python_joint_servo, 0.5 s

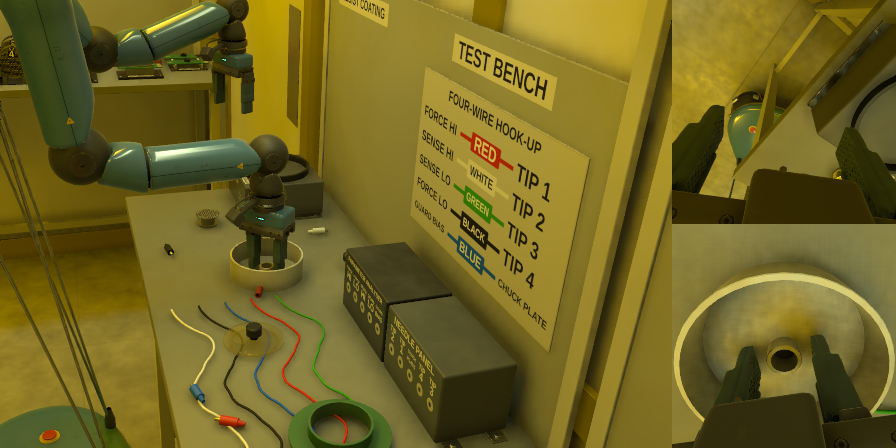R joints 14 0 91 0 -92 -44, 428 -304 21, 0 0 -100, 49 -87 0, 44. L joints -7 31 79 0 -111 17, 606 155 197, 0 0 -100, 17 -98 0, 94. Torso joints 821. Base. Camera -222 -1379 709, 54 72 -43, 81 -58 5
right.servo_j([0.247, 0.008, 1.591, -0.002, -1.599, -0.761])
right.gripper.move(0.044)
left.servo_j([-0.114, 0.544, 1.384, 0.003, -1.931, 0.291])
left.gripper.move(0.094)
torso.move(0.821)
base.move(0.000, 0.000, 0.000)

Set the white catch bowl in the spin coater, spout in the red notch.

right.servo_j([0.247, 0.012, 1.579, -0.002, -1.592, -0.760])
right.gripper.move(0.038)
left.servo_j([-0.114, 0.544, 1.385, 0.003, -1.931, 0.291])
